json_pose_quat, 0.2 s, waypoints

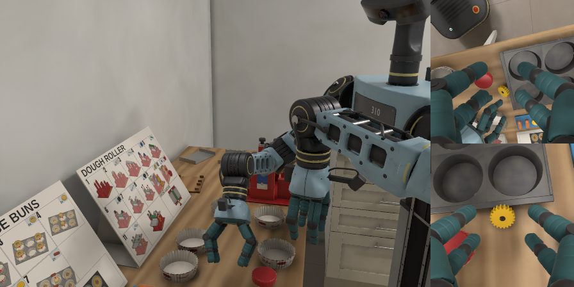R 474 108 96, 17 56 -81, 91 -40 -9, 54, tips 19 -35 131, 19 35 131, -19 35 131, -19 -35 131. L 333 221 235, 0 0 -100, 55 84 0, 31, tips 19 24 131, 19 -23 131, -19 -23 131, -19 24 131. Base. Camera 546 813 612, -6 -95 -32, -100 7 -2
{"right": {"position": [0.474, 0.108, 0.096], "rotation": [0.202, -0.805, -0.507, -0.233], "gripper": 0.054, "thumb": [0.019, -0.035, 0.131], "index": [0.019, 0.035, 0.131], "middle": [-0.019, 0.035, 0.131], "ring": [-0.019, -0.035, 0.131]}, "left": {"position": [0.333, 0.221, 0.235], "rotation": [0.001, -0.285, -0.959, 0.001], "gripper": 0.031, "thumb": [0.019, 0.024, 0.131], "index": [0.019, -0.023, 0.131], "middle": [-0.019, -0.023, 0.131], "ring": [-0.019, 0.024, 0.131]}, "base": [0.000, 0.000, 0.000]}

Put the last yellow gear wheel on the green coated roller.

{"right": {"position": [0.475, 0.110, 0.091], "rotation": [0.239, -0.834, -0.427, -0.254]}, "left": {"position": [0.333, 0.221, 0.234], "index": [0.019, -0.024, 0.131], "ring": [-0.019, 0.024, 0.132]}}
